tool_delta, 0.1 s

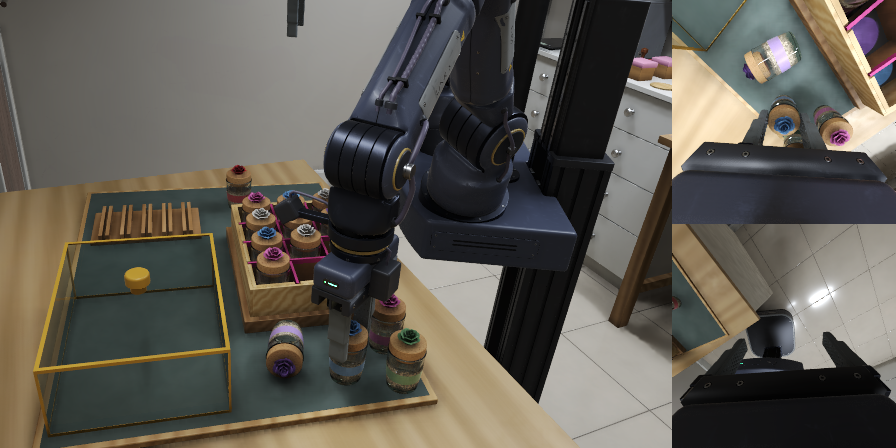R -67 260 1328, 0 100 0, 6 0 100, 110. L 48 455 553, 0 100 0, 51 0 86, 44. Base. Camera 1384, 3 48 87, 100 -7 0

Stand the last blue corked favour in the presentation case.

R500500500500500500500 L500500491500500500491 B500500500
